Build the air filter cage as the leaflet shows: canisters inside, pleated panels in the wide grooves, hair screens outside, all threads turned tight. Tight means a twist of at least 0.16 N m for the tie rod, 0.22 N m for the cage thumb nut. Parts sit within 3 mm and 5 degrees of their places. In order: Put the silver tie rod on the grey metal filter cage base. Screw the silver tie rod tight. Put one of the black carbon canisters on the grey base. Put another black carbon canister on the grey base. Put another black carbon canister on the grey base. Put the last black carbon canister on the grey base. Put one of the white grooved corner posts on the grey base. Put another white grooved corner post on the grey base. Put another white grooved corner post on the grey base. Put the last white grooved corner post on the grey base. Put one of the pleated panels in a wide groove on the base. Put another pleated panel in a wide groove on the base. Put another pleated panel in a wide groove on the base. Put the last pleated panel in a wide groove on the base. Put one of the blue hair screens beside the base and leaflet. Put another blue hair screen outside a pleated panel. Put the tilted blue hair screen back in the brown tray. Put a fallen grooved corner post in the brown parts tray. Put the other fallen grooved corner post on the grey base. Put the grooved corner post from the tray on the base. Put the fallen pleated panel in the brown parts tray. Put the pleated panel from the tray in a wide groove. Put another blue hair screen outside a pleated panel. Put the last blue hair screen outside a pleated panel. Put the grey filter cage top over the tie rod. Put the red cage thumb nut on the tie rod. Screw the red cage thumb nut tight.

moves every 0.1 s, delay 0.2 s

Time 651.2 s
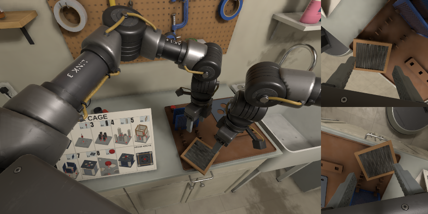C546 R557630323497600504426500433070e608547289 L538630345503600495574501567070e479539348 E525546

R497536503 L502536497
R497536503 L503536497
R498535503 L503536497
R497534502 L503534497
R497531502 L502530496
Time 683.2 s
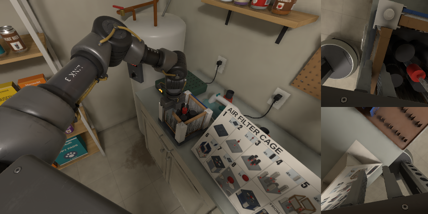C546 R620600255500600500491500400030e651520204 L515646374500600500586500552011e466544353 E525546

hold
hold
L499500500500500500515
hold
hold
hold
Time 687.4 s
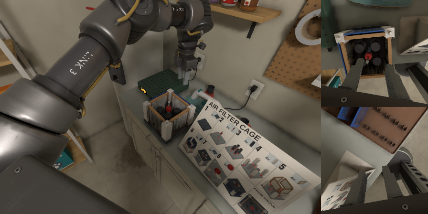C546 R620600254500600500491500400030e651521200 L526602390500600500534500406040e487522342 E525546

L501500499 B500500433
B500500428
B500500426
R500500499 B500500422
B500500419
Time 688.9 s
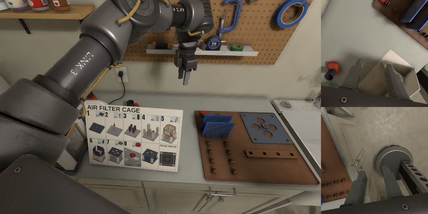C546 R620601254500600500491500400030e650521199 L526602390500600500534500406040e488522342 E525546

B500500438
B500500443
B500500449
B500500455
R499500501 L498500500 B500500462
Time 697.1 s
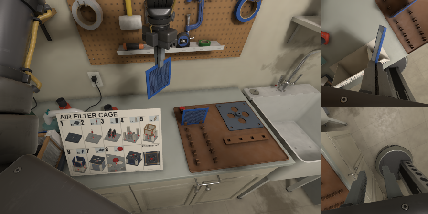C546 R619600255500600500491500400030e651520209 L500572372500600500575500434003e445494335 E525546

B500500582
B500500583
B500500582
B500500581
L499499499 B500500580
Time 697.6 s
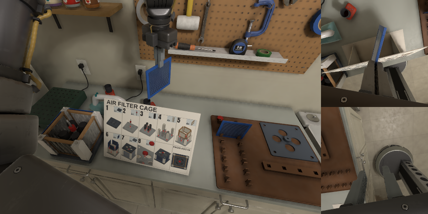C546 R619600255500600500491500400030e651520209 L500572372500600500575500434003e445494335 E525546

B500500577
B500500571
B500500568
B500500563
R500500499 L501500499 B500500556
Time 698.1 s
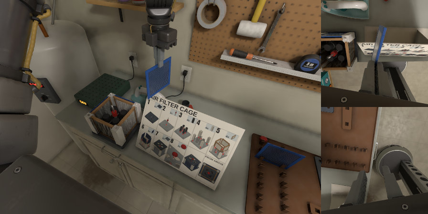C546 R620600255500600500491500400030e651520208 L499572372500600500575500434003e445494335 E525546

B500500549
B500500542
B500500534
R501500498 L501499500 B500500526
B500500518
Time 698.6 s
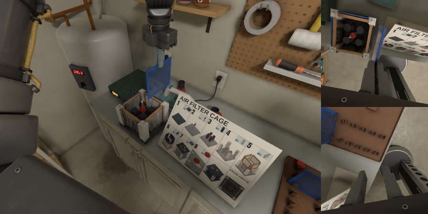C546 R619600255500600500491500400030e651520206 L500572372500600500575500434003e447494335 E525546

L502500499 B500500509
hold
hold
hold
hold
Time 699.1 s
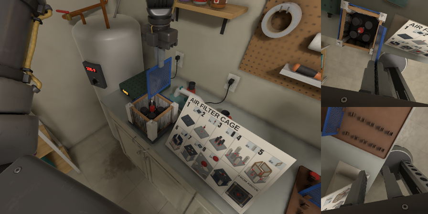C546 R620600255500600500491500400030e651520204 L500572372500600500575500434003e449494336 E525546

hold
L503512500500501500500
L508527500500502500500
L512545500500503500500
L515555500500503500500
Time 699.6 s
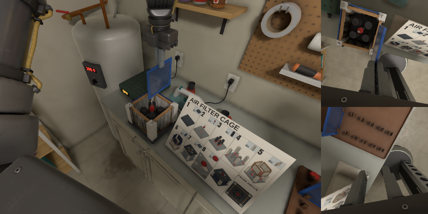C546 R620600255500600500491500400030e651520204 L501575373500600500575500433003e450497338 E525546

L511560500
L505556500
L501543500
L500528499
L499513499
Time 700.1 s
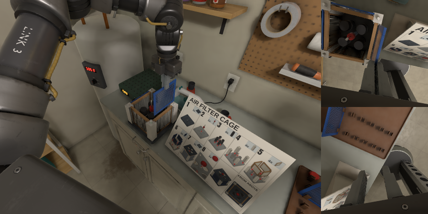C546 R620600255500600500491500400030e651520204 L506602372499600499572500431003e453513347 E525546

hold
hold
hold
L500500500
hold
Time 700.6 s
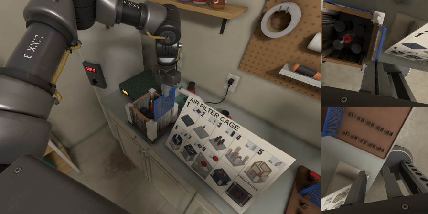C546 R620600255500600500491500400030e651520204 L506608372500600500572500431003e453515348 E525546

L500500500500501500500
L500501500
L500502500
L500503500
L500503500
L500504500
L500504500
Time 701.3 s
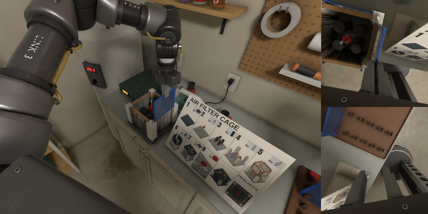C546 R620600255500600500491500400030e651520204 L506609372500600500572500430003e453516348 E525546

L500504500
L499503500
L499503500
hold
hold
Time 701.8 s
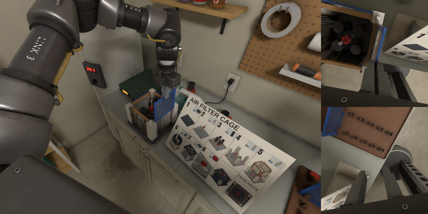C546 R620600255500600500491500400030e651520204 L506610372500600500572500430003e453517349 E525546

hold
L500510500e502503501
L500521500
L500531500e501524508
L500534500e499531510
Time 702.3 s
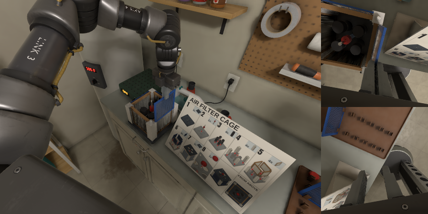C546 R620600255500600500491500400030e651520204 L506614373500600500572500430003e454519350 E525546

L500537500e501528508
L500536500e503525506
L500532499e503523505
L500526499e504517503
L500518500e502512502
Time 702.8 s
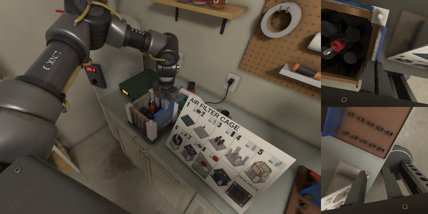C546 R620600255500600500491500400030e651520204 L506631372500600500572500430003e455533353 E525546

L499511500e501507501
hold
L500501500
hold
hold
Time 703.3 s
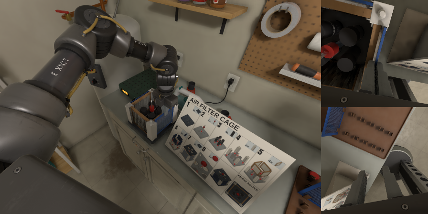C546 R620600255500600500491500400030e651520204 L506638372500600500572500430003e456537354 E525546

L500500500500500500510
L500500500500500500509
hold
hold
L499498500
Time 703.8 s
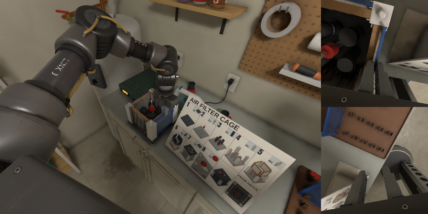C546 R620600255500600500491500400030e651520204 L506638372500600500572500430012e456537354 E525546

L500487500
L500473500
L500456500500503500500
L499444502500506500528
L501440510500511500500
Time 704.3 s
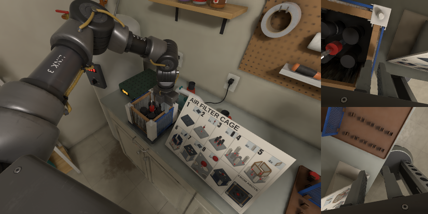C546 R620600255500600500491500400030e651520204 L506628372500600500571500429012e455530352 E525546

L501443521500516500500
L502455536500519500500
L503470546500519500500
L503485542500515500500
L503494531500511500500
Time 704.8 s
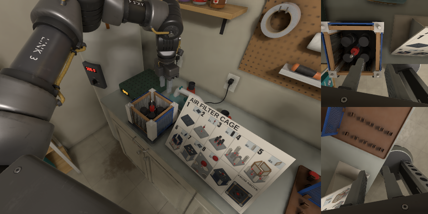C546 R620600255500600500491500400030e651520204 L507603386500600500550500413040e459516348 E525546

L501500516500506500500
hold
hold
L499499499
hold
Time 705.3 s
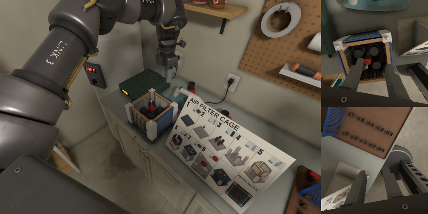C546 R620600255500600500491500400030e651520204 L507602394501600500540499408040e466518347 E525546

B500500499
B500500493
B500500484
B500500475
R501500498 B500500467
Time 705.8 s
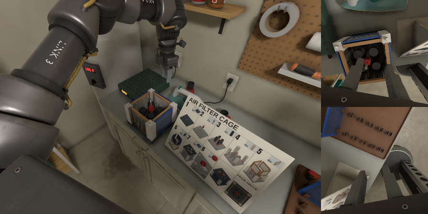C546 R620600255500600500491500400030e651520204 L507602394501600500540499409040e466518346 E525546

L502500499 B500500460
L502500499 B500500452
R500500499 B500500446
B500500440
B500500435
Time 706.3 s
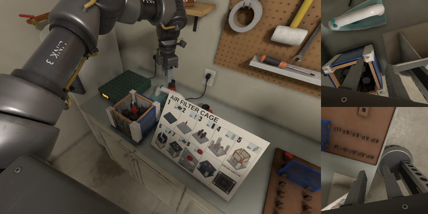C546 R620600254500600500491500400030e651520203 L508602394501600500540500409040e466518346 E525546

L501499499 B500500430
R501500499 B500500426
B500500423
R500500499 B500500420
B500500419
